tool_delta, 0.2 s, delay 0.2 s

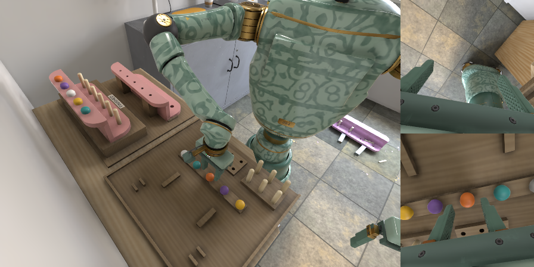R 62 575 364, 0 100 0, -69 0 72, 46. L 453 527 120, 0 100 0, -91 0 42, 110. Base. Camera 638, 3 74 68, 100 -5 0

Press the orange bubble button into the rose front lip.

R501500510500500500500 L500500500 B500500500
